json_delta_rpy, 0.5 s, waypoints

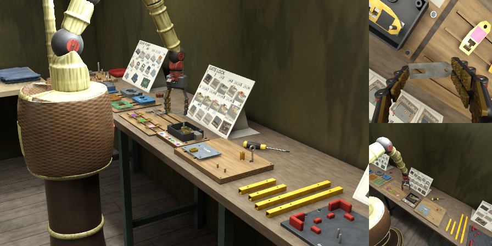R 538 181 87, -1 1 -100, -80 59 1, 78. Base. Camera -19 -1983 801, 25 91 -33, 96 -27 -1

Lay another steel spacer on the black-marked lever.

{"arm": {"position": {"x": 12.3, "y": -112.6, "z": -2.1}, "rotation": {"roll": -0.6, "pitch": -0.3, "yaw": -33.0}, "grip": 0.52}, "base": {"forward": 0.1, "left": -0.1, "turn_left": 0.0}}
